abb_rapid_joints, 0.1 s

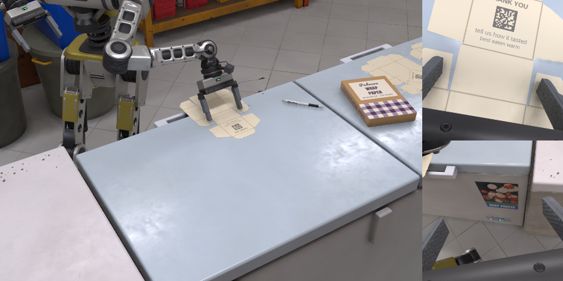R joints 67 33 -45 140 -107 84 31, 330 1 251, 33 68 -65, 90 -44 0, 110. L joints 75 2 108 124 144 81 -86, 243 564 15, 36 39 -85, 74 -68 0, 110. Torso joints 405. Camera 1677 906 1044, -76 -21 -62, -25 97 -1
T_ROB_R: MoveAbsJ [66.5,32.8,-45.3,139.6,-107.2,83.9,30.9], vmax, fine, tool0;
T_ROB_R: g_MoveTo 110.0;
T_ROB_L: MoveAbsJ [75.4,1.9,108.0,124.0,143.9,80.9,-86.2], vmax, fine, tool0;
T_ROB_L: g_MoveTo 110.0;
Set_torso [405.5];

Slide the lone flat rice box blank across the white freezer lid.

T_ROB_R: MoveAbsJ [66.5,32.9,-45.1,139.7,-107.0,83.9,30.8], vmax, fine, tool0;
T_ROB_L: MoveAbsJ [77.0,1.6,104.3,125.4,139.2,81.7,-84.9], vmax, fine, tool0;
T_ROB_L: g_MoveTo 104.0;
